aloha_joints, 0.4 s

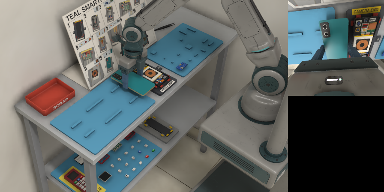R joints -20 30 10 110 -7 41 29, 483 221 53, -1 0 -100, 7 -100 0, 74. Torso joints 493. Base. Camera -347 1124 1134, 47 -55 -69, -74 -67 4
[-0.347, 0.521, 0.167, 1.911, -0.118, 0.724, 0.510, 0.68, 0.493, 0.000, 0.000, 0.000]

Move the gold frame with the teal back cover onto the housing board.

[-0.442, 0.596, 0.162, 1.849, -0.128, 0.709, 0.604, 0.59, 0.493, 0.000, 0.000, 0.000]
